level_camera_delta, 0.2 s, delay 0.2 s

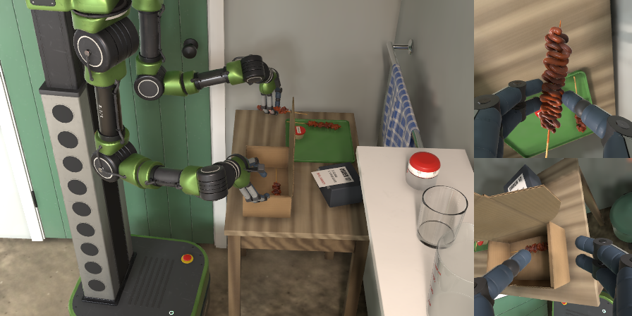R 73 1170 1381, 59 72 37, -4 48 -88, 50, tips 0 -34 146, 12 33 147, -12 33 147. L 136 1253 1902, 23 97 9, 47 -19 86, 20, tips 0 19 145, 12 -19 147, -12 -19 147. Base. Camera 1357, 0 61 79, 100 0 0

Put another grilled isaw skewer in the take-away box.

R500500500t500500500i500500500m500500500 L449483484514538496485t500496499i500504499m500504499 B500500500
